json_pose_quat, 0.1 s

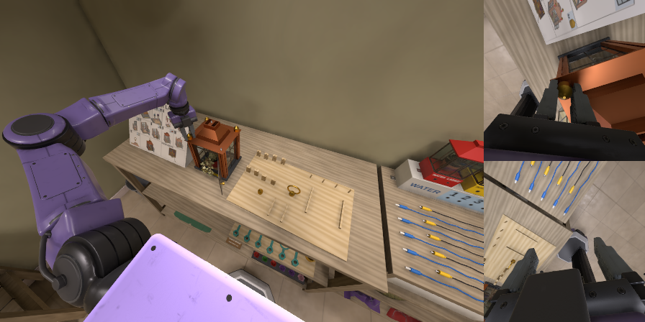R 461 -479 400, 0 0 -100, -71 -71 0, 94. L 500 476 226, 0 0 -100, 86 -51 0, 24. Base. Head 26 50. Camera 118 34 693, 58 28 -77, 44 -90 0
{"right": {"position": [0.461, -0.479, 0.400], "rotation": [0.001, 0.924, -0.383, 0.002], "gripper": 0.094}, "left": {"position": [0.500, 0.476, 0.226], "rotation": [0.001, 0.868, 0.496, -0.001], "gripper": 0.024}, "base": [0.000, 0.000, 0.000], "head": [0.455, 0.873]}

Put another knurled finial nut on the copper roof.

{"right": {"position": [0.462, -0.479, 0.400]}, "left": {"position": [0.501, 0.477, 0.224], "rotation": [0.000, 0.977, 0.212, 0.003], "gripper": 0.000}}
